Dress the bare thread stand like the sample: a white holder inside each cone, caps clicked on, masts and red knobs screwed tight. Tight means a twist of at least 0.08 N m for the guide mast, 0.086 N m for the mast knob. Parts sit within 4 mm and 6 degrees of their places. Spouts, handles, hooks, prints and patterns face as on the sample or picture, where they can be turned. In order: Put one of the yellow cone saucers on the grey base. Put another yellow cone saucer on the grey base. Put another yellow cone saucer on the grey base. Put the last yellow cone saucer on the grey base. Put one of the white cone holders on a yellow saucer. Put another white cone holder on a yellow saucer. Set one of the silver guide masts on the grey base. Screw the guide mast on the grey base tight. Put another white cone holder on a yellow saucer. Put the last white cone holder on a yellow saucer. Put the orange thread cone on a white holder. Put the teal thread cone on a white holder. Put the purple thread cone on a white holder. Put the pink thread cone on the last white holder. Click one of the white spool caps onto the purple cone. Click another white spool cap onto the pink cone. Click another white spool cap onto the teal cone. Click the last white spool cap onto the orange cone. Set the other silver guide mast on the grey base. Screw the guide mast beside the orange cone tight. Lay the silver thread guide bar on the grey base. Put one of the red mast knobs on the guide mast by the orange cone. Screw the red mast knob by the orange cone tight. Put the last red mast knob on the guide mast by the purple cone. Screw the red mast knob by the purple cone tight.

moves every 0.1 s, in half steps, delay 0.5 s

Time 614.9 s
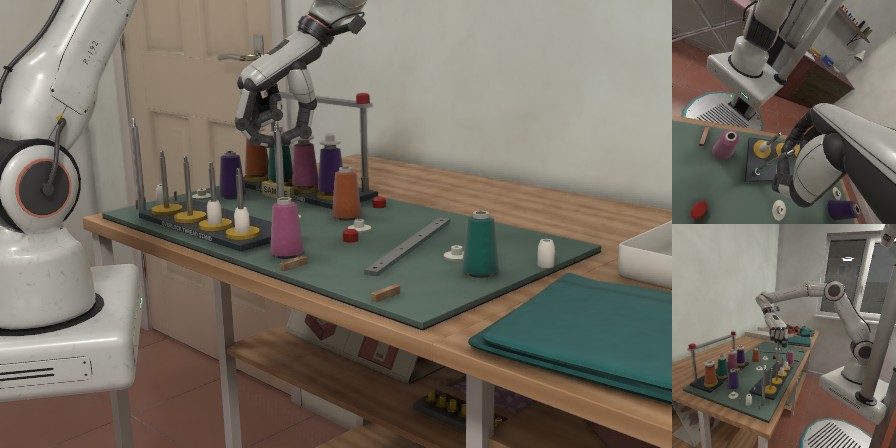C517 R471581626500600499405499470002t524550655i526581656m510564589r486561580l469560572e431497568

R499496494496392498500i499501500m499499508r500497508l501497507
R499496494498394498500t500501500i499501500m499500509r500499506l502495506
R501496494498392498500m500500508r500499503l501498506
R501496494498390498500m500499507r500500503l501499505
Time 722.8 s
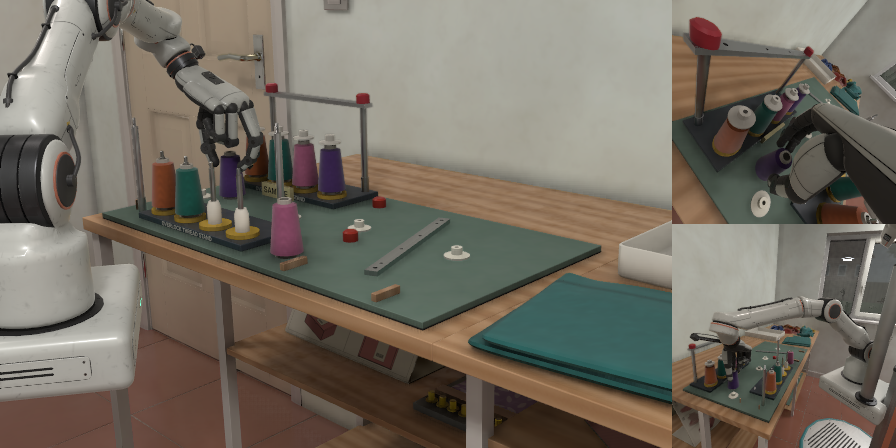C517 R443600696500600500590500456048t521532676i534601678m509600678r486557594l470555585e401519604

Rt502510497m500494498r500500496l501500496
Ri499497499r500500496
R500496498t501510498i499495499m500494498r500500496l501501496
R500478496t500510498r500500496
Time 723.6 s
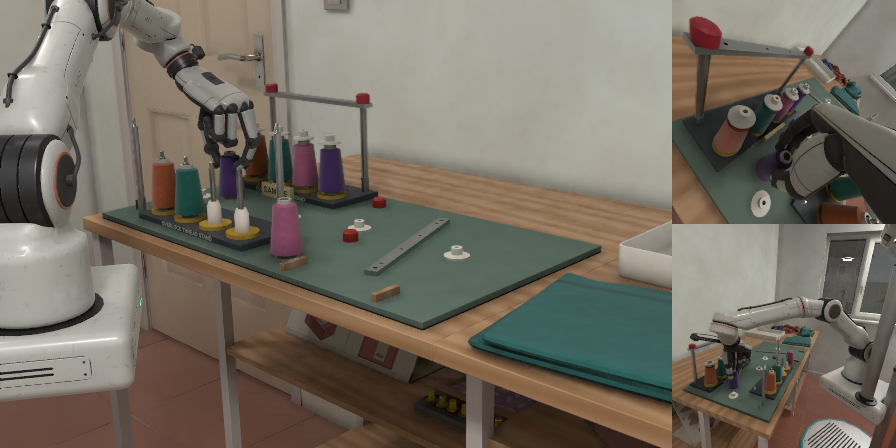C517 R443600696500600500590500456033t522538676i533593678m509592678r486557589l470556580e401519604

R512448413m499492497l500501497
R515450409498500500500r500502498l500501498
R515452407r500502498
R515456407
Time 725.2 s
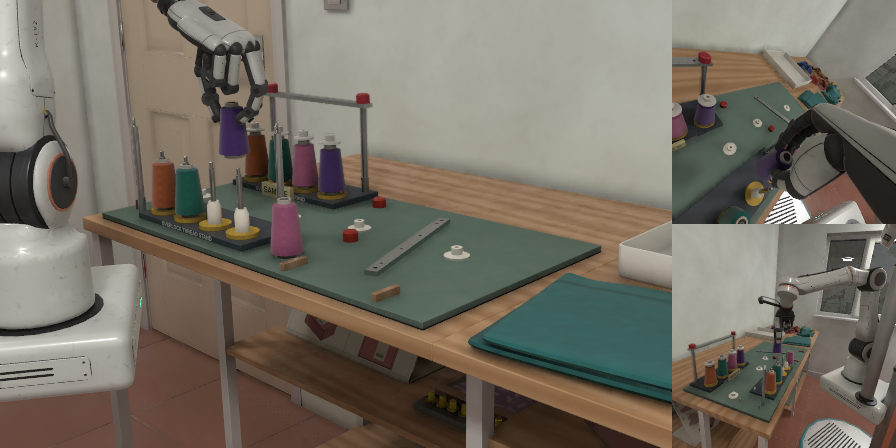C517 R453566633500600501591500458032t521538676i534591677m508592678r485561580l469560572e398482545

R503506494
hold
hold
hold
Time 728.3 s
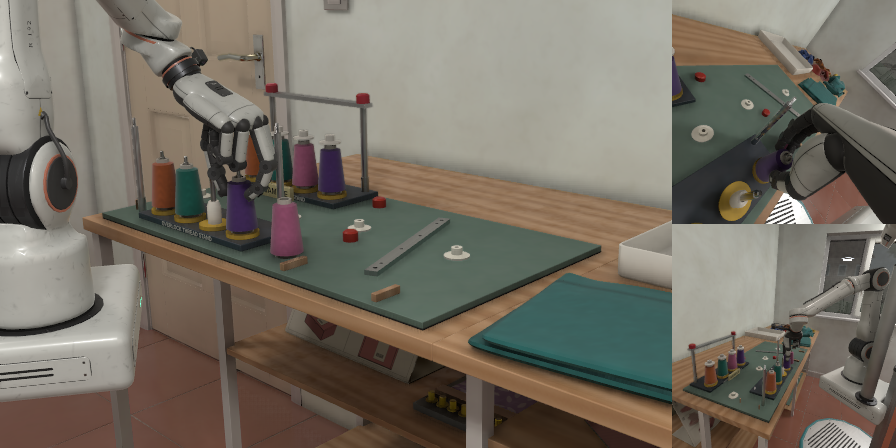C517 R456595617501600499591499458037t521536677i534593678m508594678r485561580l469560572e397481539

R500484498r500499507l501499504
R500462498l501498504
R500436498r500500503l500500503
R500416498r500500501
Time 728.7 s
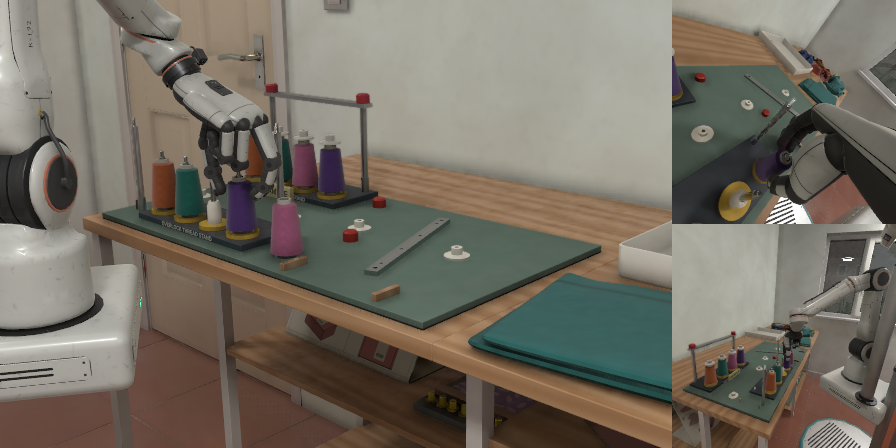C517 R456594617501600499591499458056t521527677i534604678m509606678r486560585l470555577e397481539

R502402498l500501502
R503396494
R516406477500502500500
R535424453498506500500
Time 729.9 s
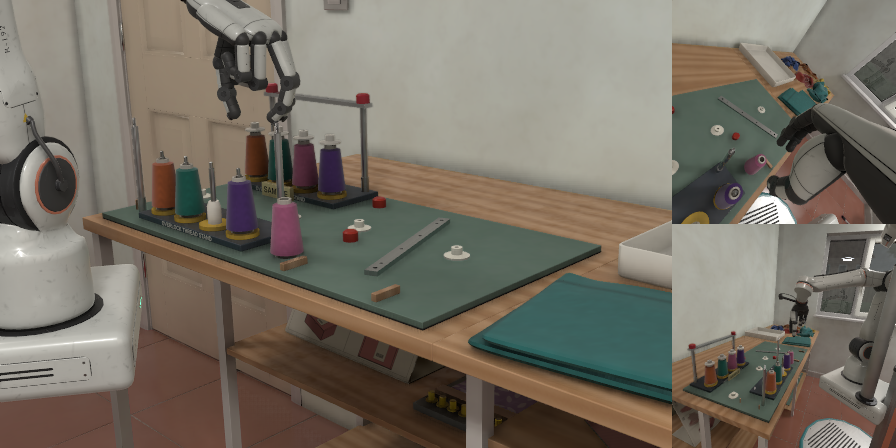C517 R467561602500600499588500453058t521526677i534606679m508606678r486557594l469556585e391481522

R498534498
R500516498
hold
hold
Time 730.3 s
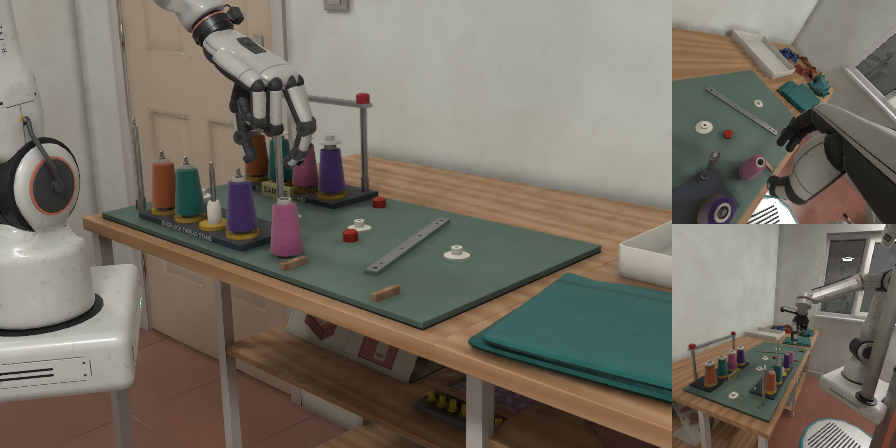C517 R471579596500600499587500451058t521526677i534606679m508606678r486557594l469556585e390481523

hold
R508512505502500500500
R515524510
R517534512
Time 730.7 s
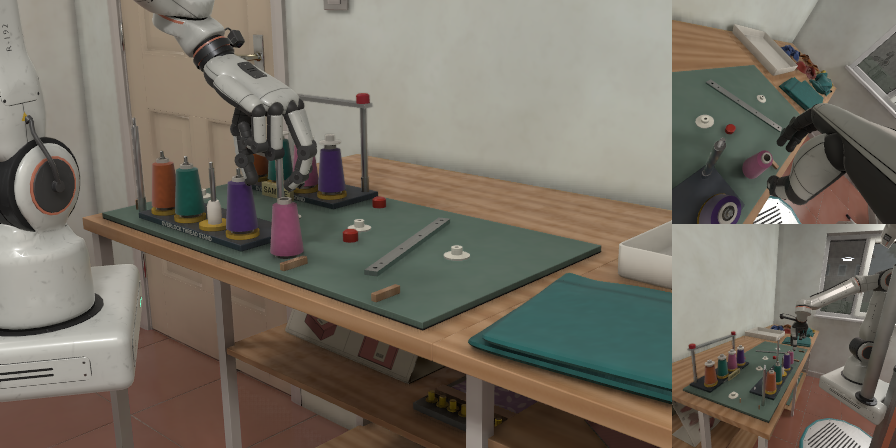C517 R471586596500600498587499451058t521526677i534606679m508606678r486557594l469556585e392481526

R513538509
R508542503502502500500
R502540498
R500530498
R500520498
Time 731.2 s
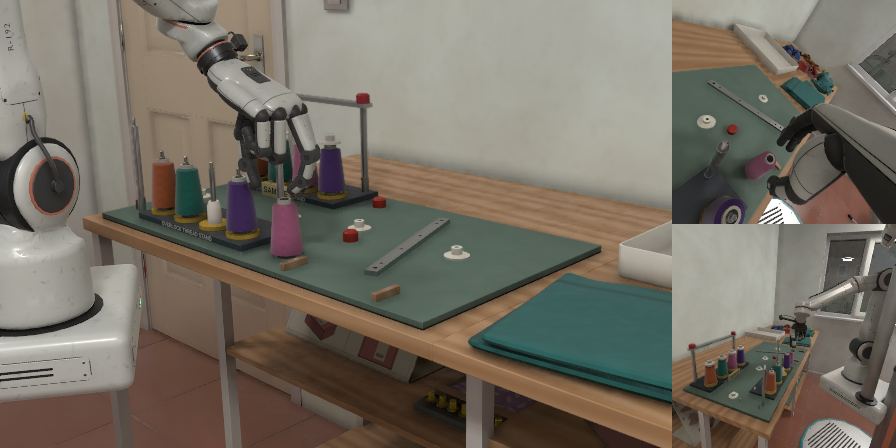C517 R473588597500600499587499451058t521526677i534606679m508606678r486557594l469556585e393481528

R500510498
hold
hold
hold
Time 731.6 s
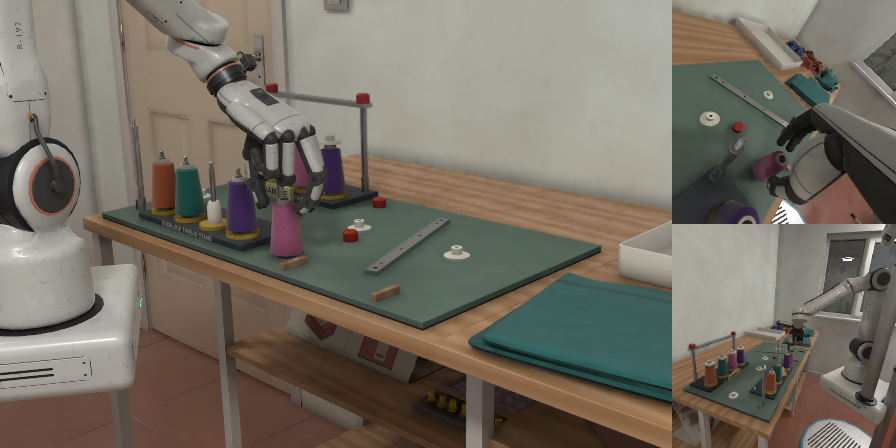C517 R475597598500600500587500450058t521526677i534606679m508606678r486557594l469556585e397481534

Rt500506500i500493500m500494500
R500500498t500511500i500487500m500488500
Rt500512500i499486500m500488500
Rt500511500i499493500m500488500
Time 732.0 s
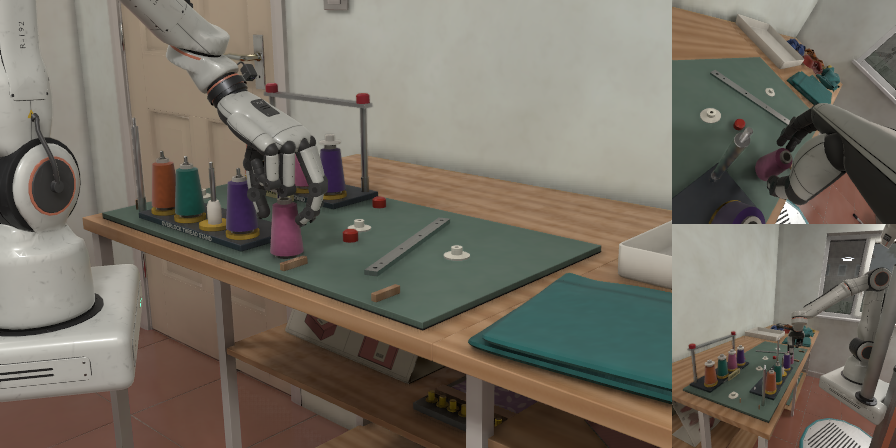C517 R475600598500600500587500450058t521526677i534606679m508606678r486557594l469556585e398481536

R498500498t500505500i500498499m500494499
Rt501500500i500495499m500499500
Rt501506498i499492498m500498498r500500498l501500498
Rt501512497i499490498m500496498r500500496l501501496
Rt502514497m500495498r500500496
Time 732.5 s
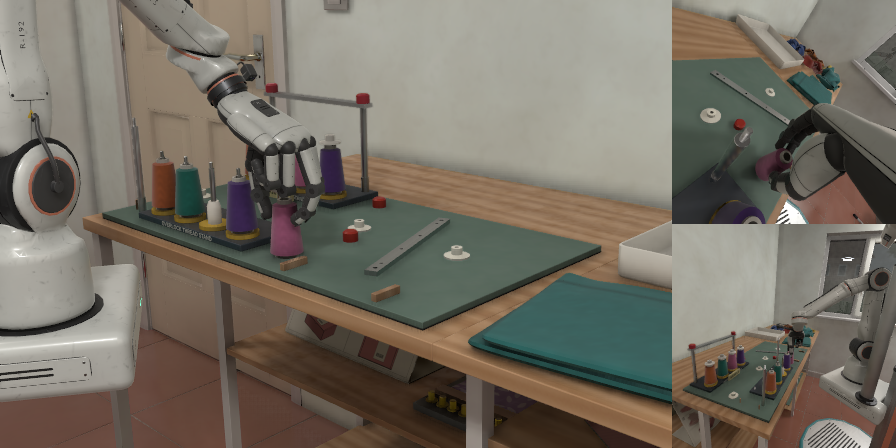C517 R475600598500600500587500450037t521536677i534594679m508596678r486557594l469556585e398481536

Rt502511497i499493498m500497499r500500496l501501496
R500496498r500500496l501501497
R500478500t502510498r500501496l501501497
R498452502500498500500i498492498r500501496l500501497
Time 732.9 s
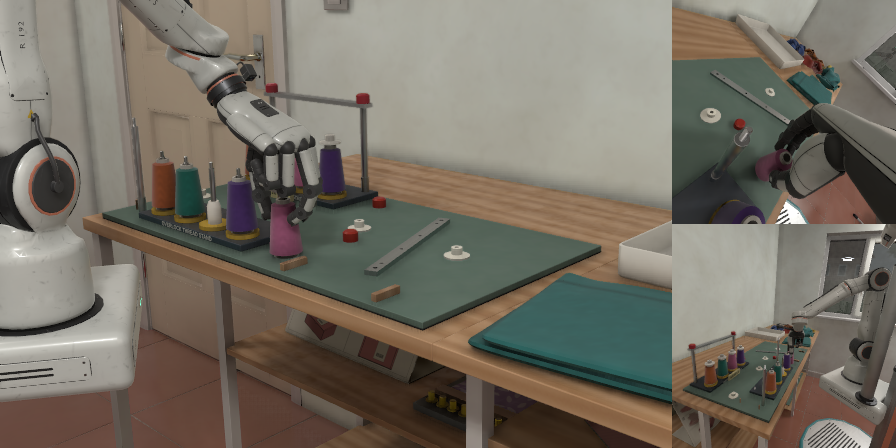C517 R475600598500600500587500450034t521536677i534592679m508592678r486557593l470556584e398481536

R489428511500490500500t502511498r500501496l500501497
R478412520500482500500t502512498r500501496l500501497
R469404527500478500500t502514497i499491498m500496499r499501497l500501497
R465404531500476502500t502515496i498490497m500495498r499501497l500501497
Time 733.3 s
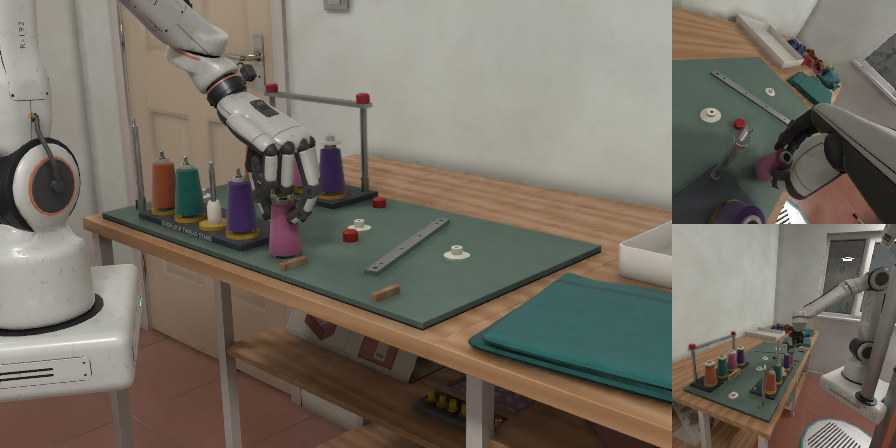C517 R475600598500600500587500450032t521538676i535592679m508591677r486557588l470557579e398481536

R464404535500474502500r499502498
R460406538500472500500
R449420547500470500500r500502499
R440438558500470502500
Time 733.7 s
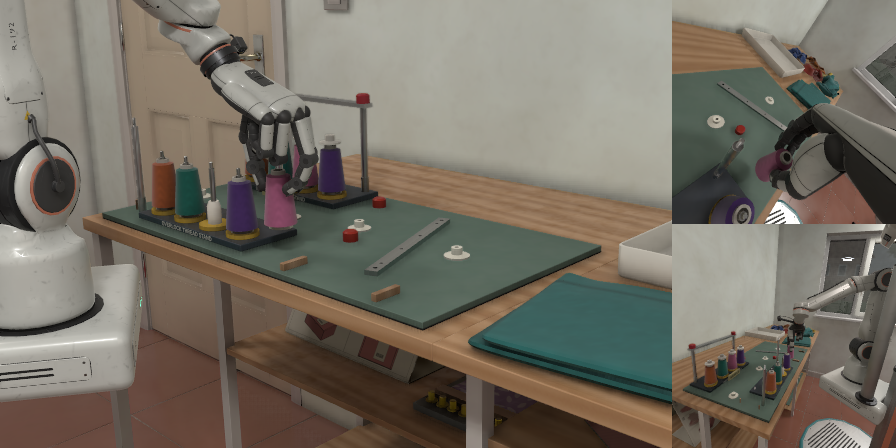C517 R472586601500600500590500456033t521538676i534592679m508591677r486558583l470558575e393481528

R431462570500470502500
R427486571500472502500
R431510566500472502500
R442524555502474502500
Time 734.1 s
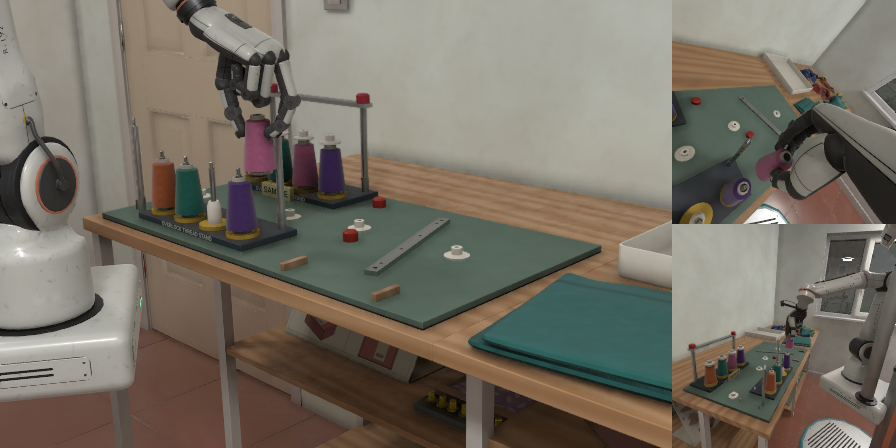C517 R464566609501600500597499474032t521538676i534592678m508591677r486560580l469560572e390482519

R469536531504484502500
R489538509504492502500
R500526498
R502510498
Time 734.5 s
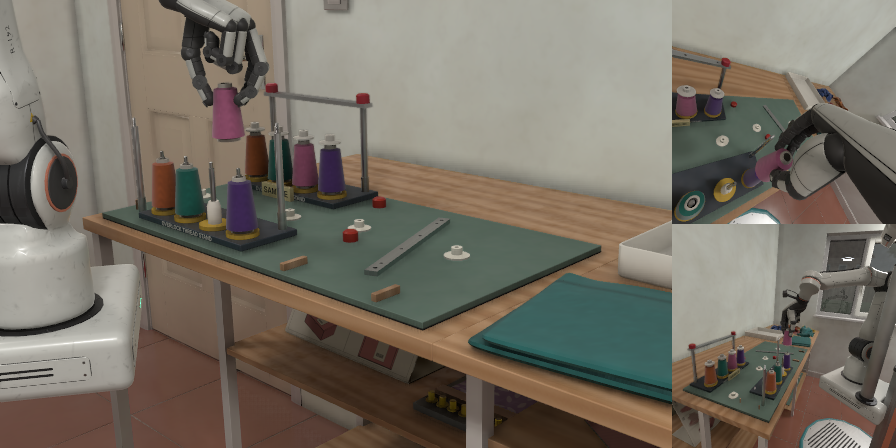C517 R450557623501600499600499496032t521538676i534592678m508591677r486561579l469560572e393482520

hold
R500500498
R500500498
hold
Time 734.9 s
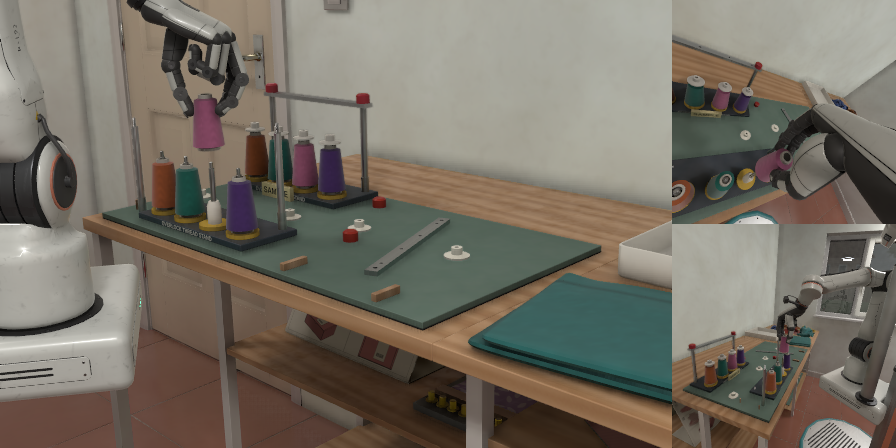C517 R442563631501600499600499509032t521538676i534592678m508591677r486561579l469560572e394481522

hold
R500508500498500500500
R500516500498500498500
R500524500
R500528498
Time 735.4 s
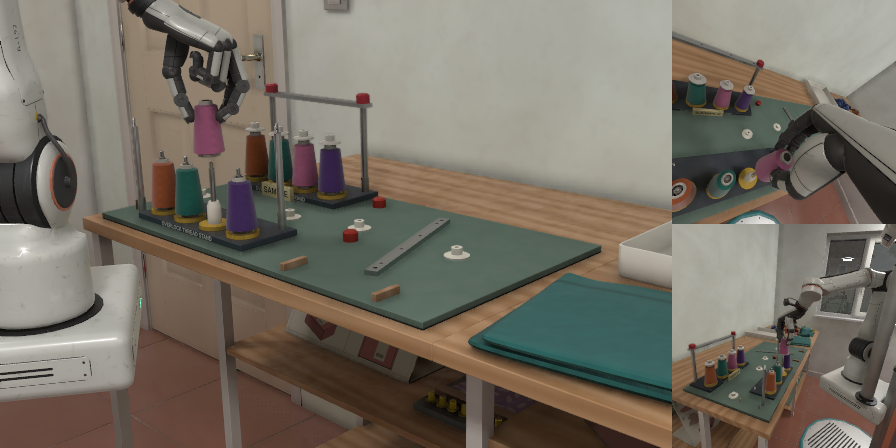C517 R442565631501600500600499509032t521538676i534592678m508591677r486561579l469560572e394481522

R500544498
R500556498
R500566496
R500566496
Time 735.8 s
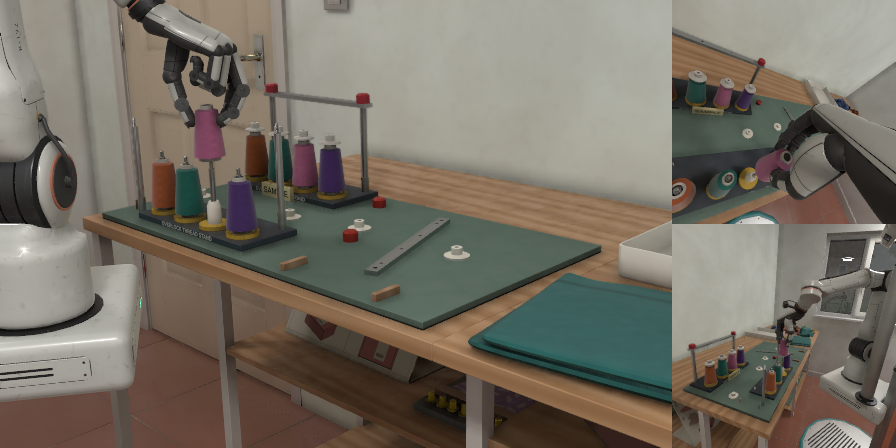C517 R442568631502600499600499509032t521538676i534592678m508591677r486561579l469560572e394481524

R500564498
R500558498
R500542498
R500528496
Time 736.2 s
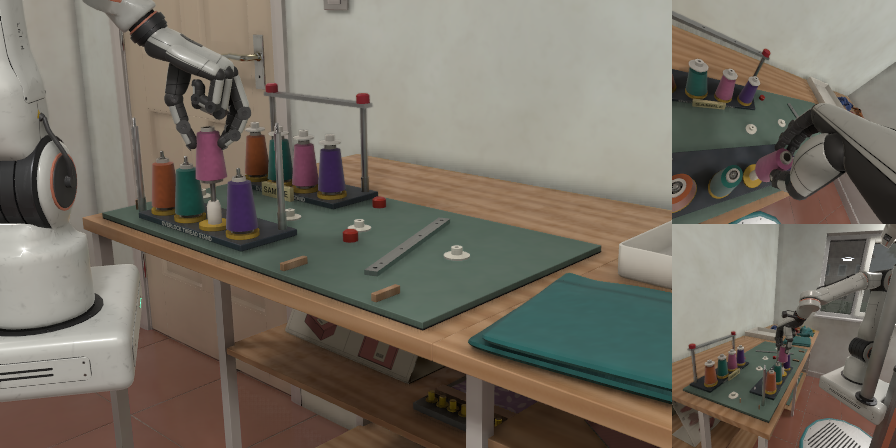C517 R442578631501600499600499509032t521538676i534592678m508591677r486561579l469560572e394481527

R500512496
hold
hold
Rm500496499
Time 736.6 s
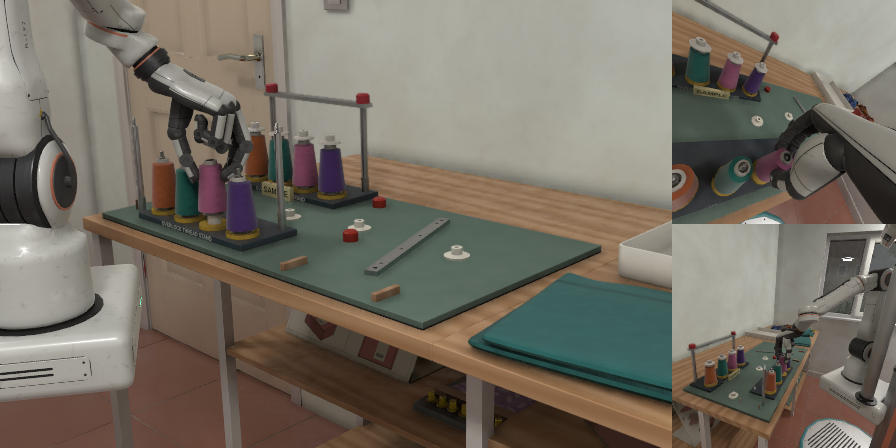C517 R442592631501600499600499509032t521538676i534592678m508591677r486561579l469560572e395481532

Rt501511498i499492498m500497499
R500500500t500504500i500497500m500499500
R500502500t500499500i500501500m500501500
R500500498t500499500i500501500
R500496498t500498500i499502500m500502500
Rt501498500i500502500m500503500
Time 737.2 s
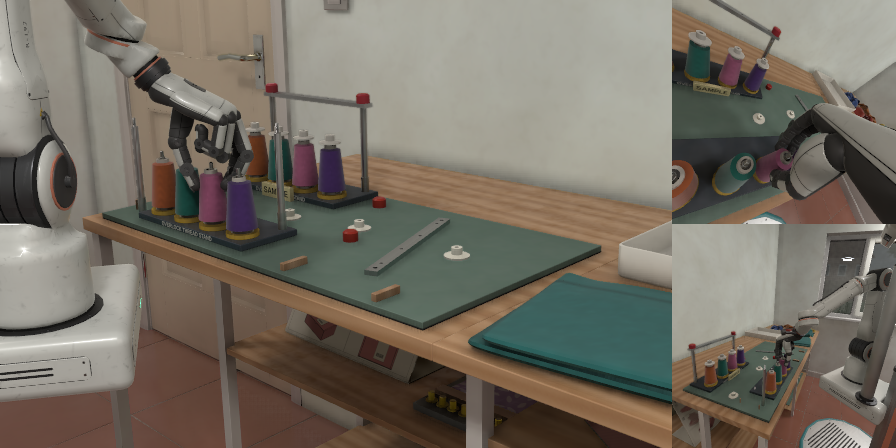C517 R442595631501600499600499509032t521538676i534592678m508591677r486561579l469560572e395481534

R502496498t501495500i500507500m500507500r500499502l500499502
Rt501490500i500512499m500512500r500496504
R500498498t500493500r500498508l501497507
Rr500499506l501499504
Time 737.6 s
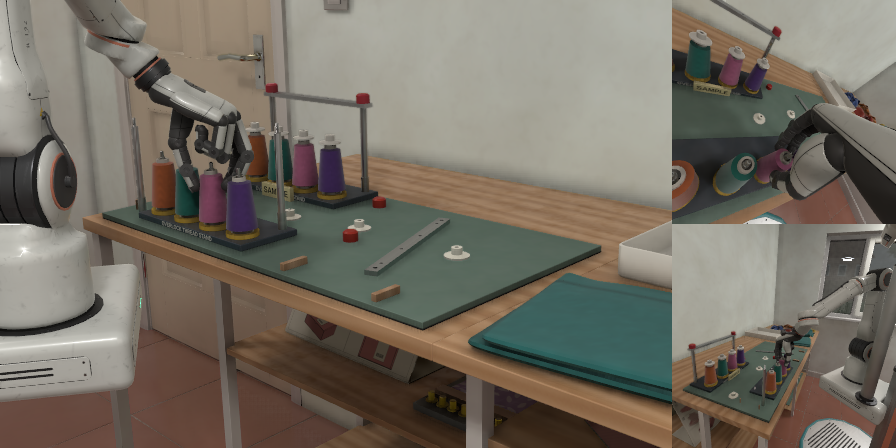C517 R442595631501600499600499509035t520536677i534593679m508592678r486561579l469560572e396481534

Ri500501500r500500504l501498507
R500494498m500501500r500500503l501499506
R500476498r500500503l501498504
R500454498r500500503l500500502
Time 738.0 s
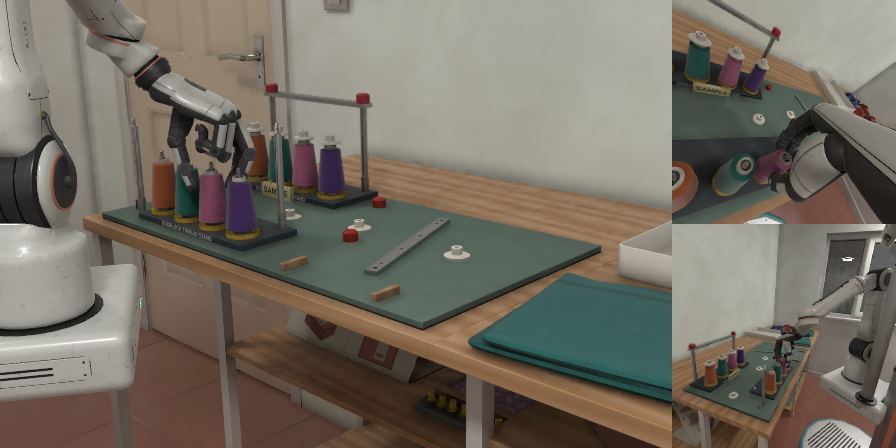C517 R442594631501600499600499509049t521530677i534601678m508600678r486559582l469559574e395481534

R500428498500502500500r500500503l500500501
R500418498500506500500r500500503
R500444498
R500480498
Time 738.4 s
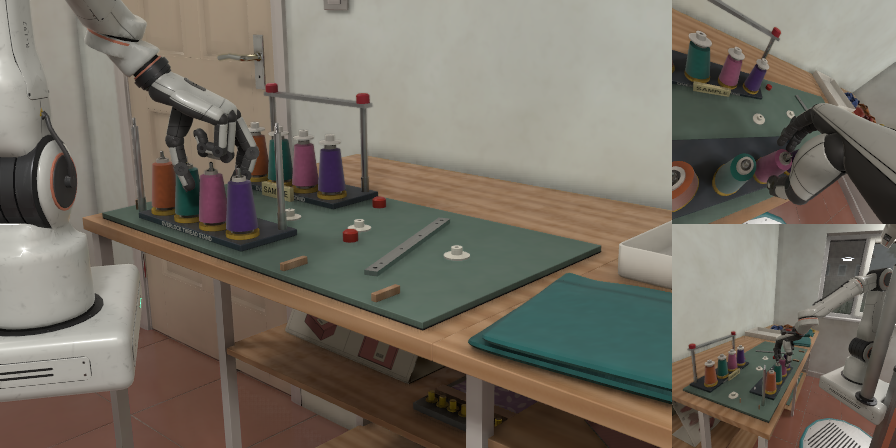C517 R442594631501600499600499509058t521526677i534606678m508605678r486557589l470556582e395481534

hold
hold
R500500498
Rt500496501i499506502m500494497
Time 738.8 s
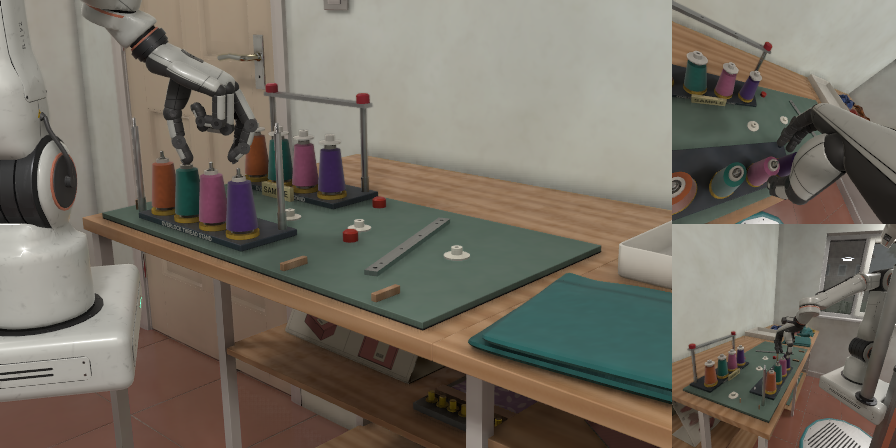C517 R442580631502600500600498507058t521526677i534606678m508606678r486557593l469555584e395481528

Rt500483502i496520503m499476483
Rt501471501i493528501m499458454
Rt501467498i493532496m500466442
Rt501475496i492522495m502485452
Rt500487497m501497480
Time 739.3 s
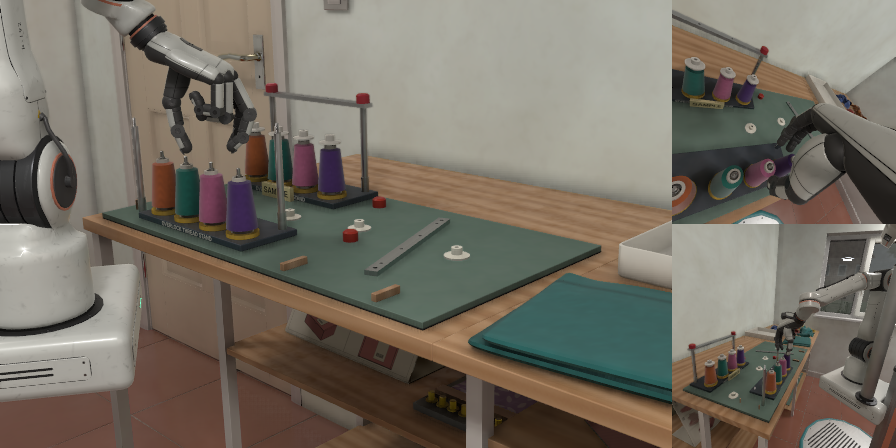C517 R442578631502600499600498506058t521526677i534606678m508606678r486557593l469555584e395481527

Rm501499492
Rm500500496
hold
hold
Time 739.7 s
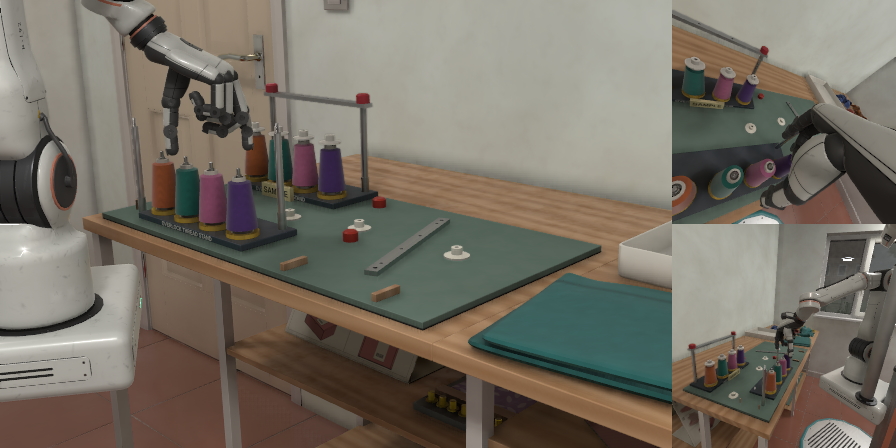C517 R442578631502600499600498506081t521498678i527637679m507564631r486557593l469555584e395481527

hold
hold
hold
hold
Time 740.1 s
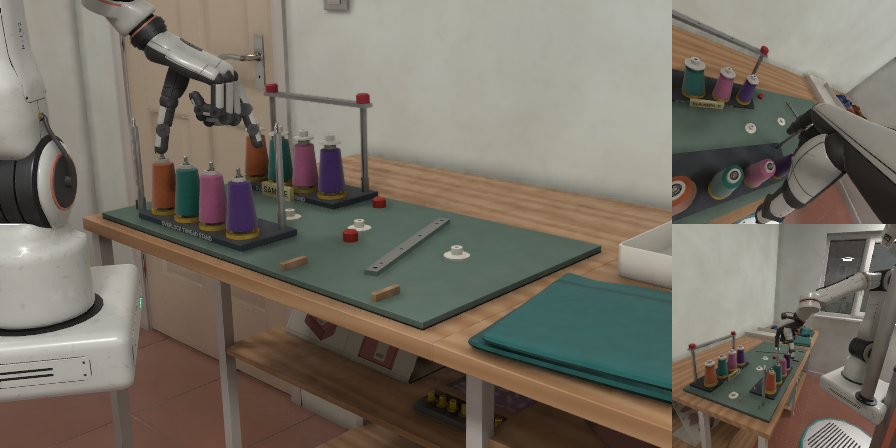C517 R442578631502600499600498506099t521485675i522648676m509561607r486557593l469555584e395481527

R511498509500502500500t500511502i500487502
R524498518500506500500t500517502i500482502
R535496528500508500500t500516501i500483501
R539494532500510500500t500511500i500487500
R547494537500512500500t500511500i500487500
R552496539500514500500t500513500i500487500
R559494534502514498500t500511500i500487494
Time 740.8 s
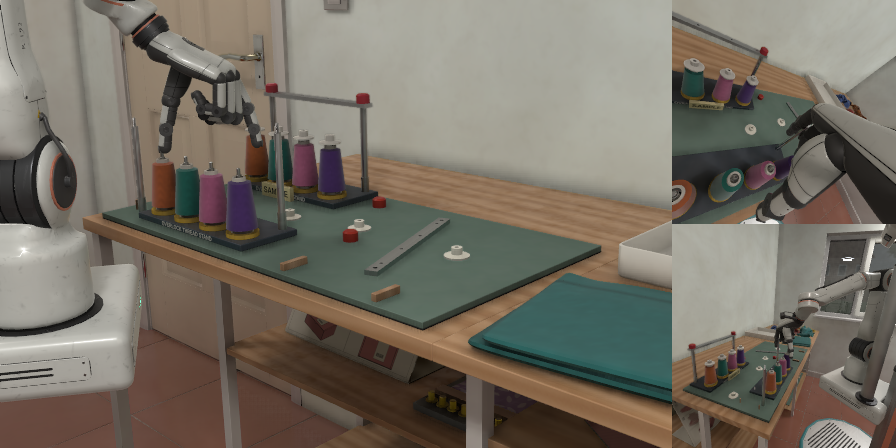C517 R444578633502600499600498505089t522491676i522640678m509562606r486557593l469555584e395481529

R562494528502516498500t500509499i500488486
R567496519502516498500t500508495i502488480
R569498513500518498500t500510487i502490485
R570500503500518498500t501509483i502490493
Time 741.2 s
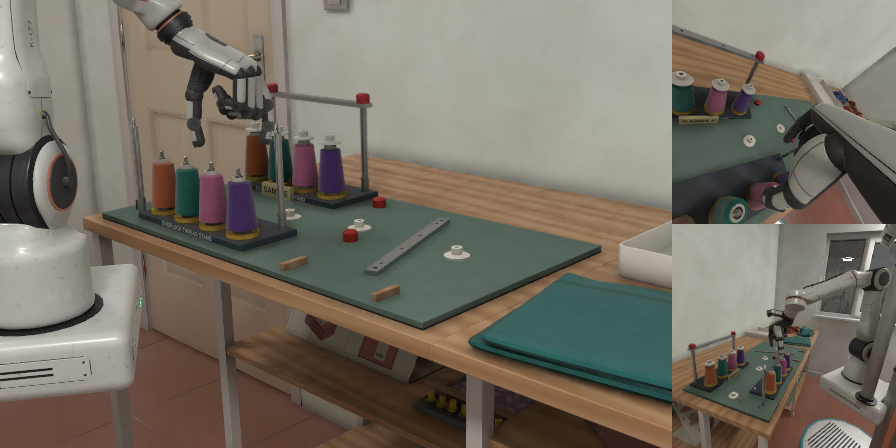C517 R453577640501600498600499497061t522509677i522620678m509562606r486557593l469555584e397481539

R569506497502518500500t500504490i501490499
R565514488502518500500t501505490i500495500
R562522480500516498500t501510494i500496500
R553532475500514498500t502511495
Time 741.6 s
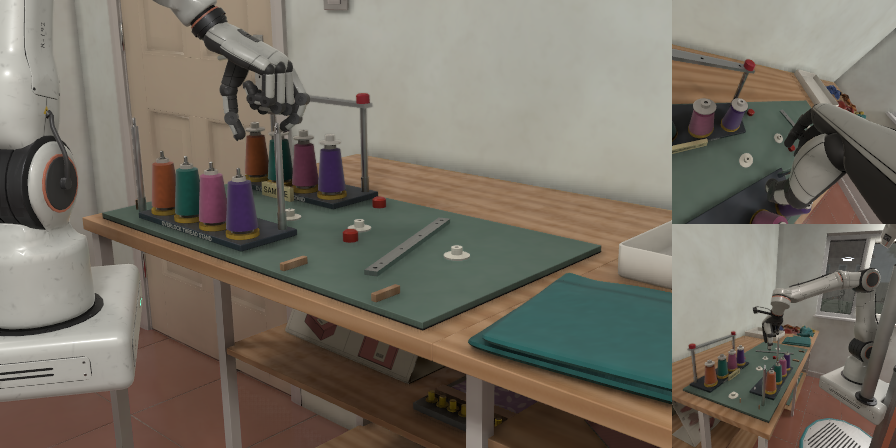C517 R467577646500600498599499485038t522522674i523602660m509562606r486557593l469555584e401483551

R545542470502512498500t501509499
R539548468502510498500t501503500
R534550465500510498500t500501500
R532550465500510498500t500502500
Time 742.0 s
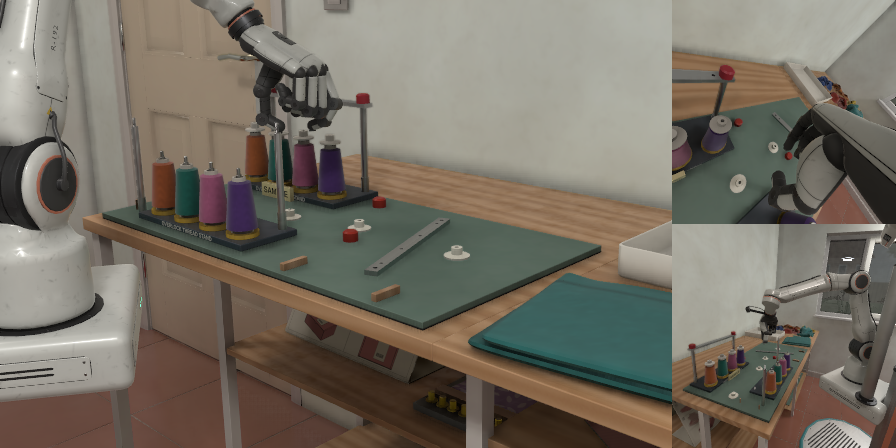C517 R482579645499600499596500471024t523532657i524592656m509562606r486557593l469555584e407486559

R530554465500508498500t500500499i500498499m500500499
R530552465500508498500t500503498i501495498m500500497r500500497l501500498
R525548466500508498500t500501500i500499500m500501500r500499500l501500500
R523544472500506498500t500503500i500497500m500500499r500500499l500500499
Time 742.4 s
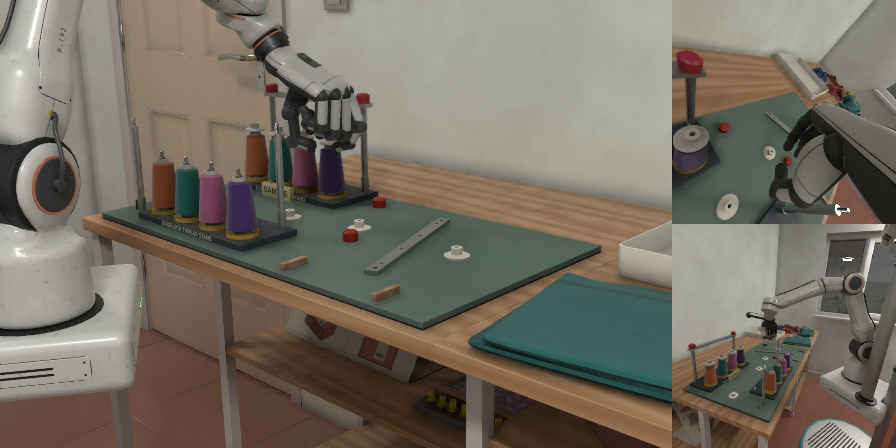C517 R492589639499600499593500463013t524541655i525591657m509561606r486557593l469555584e411488562

R516540479500504500500t500500501i500502501m500500502r500500502l500500502
R509532487500504500500l500500501
R503524492
R500514496
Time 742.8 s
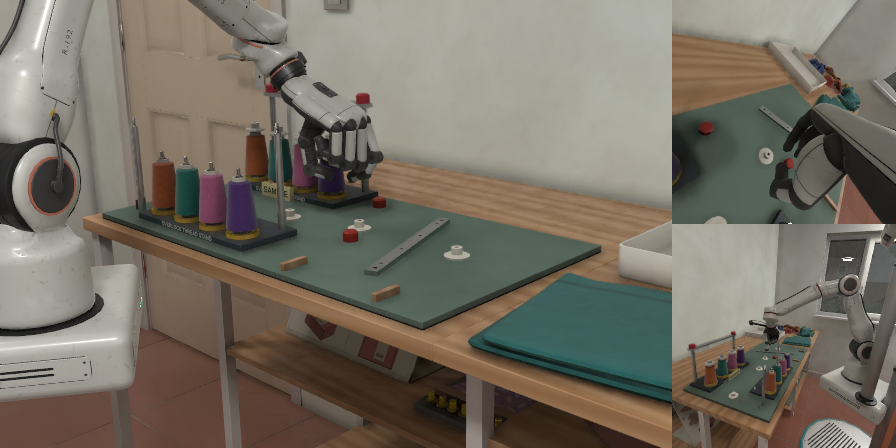C517 R498600632500600499590500457010t524543653i525588655m509561603r486557592l470555583e415489564

hold
R500500498
hold
hold
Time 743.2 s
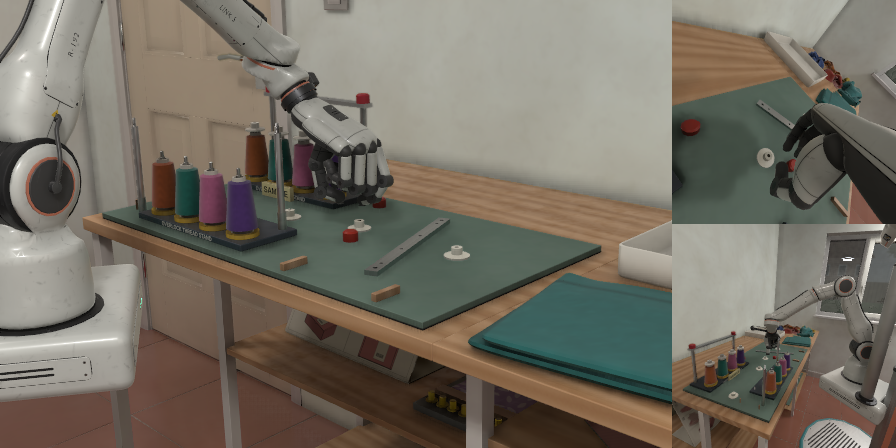C517 R501609628499600499589500454010t524544654i525590656m509561605r486557594l470555585e419491566

R508510505
R515524510
R517530510
R511526507
R506524503
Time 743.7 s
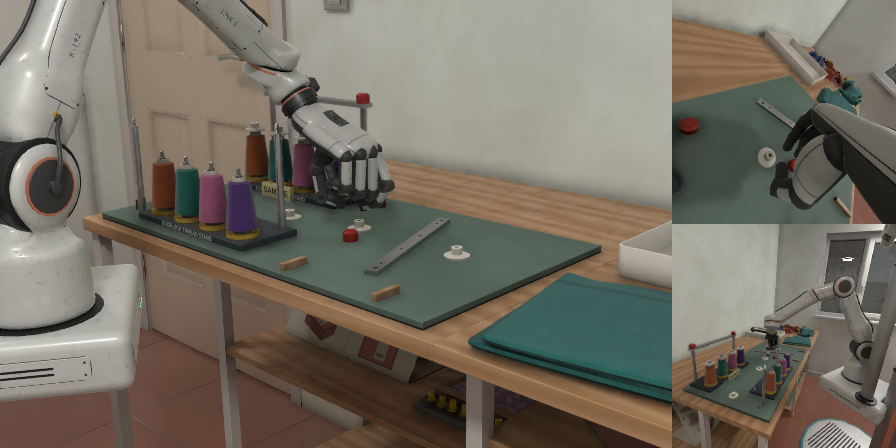C517 R502610628500600499589500454011t524544654i525590656m509561605r486557594l470555585e419492567

R500520500
R498510498
R498502498
hold
